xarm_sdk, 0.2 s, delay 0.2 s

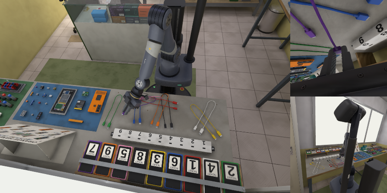R 494 -246 59, 49 -48 -72, 72 70 3, 15. Base. Camera 898 9 908, -52 -15 -84, -15 99 -8
arm.set_servo_cartesian([493.9, -246.1, 58.8, 177.9, 43.6, 132.6])
arm.set_gripper_position(114)
base.move(0.0, 0.0, 0.0)

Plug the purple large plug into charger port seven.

arm.set_servo_cartesian([519.9, -253.7, 82.7, 176.1, 41.6, 131.8])
arm.set_gripper_position(3)
base.move(0.0, 0.1, 0.0)
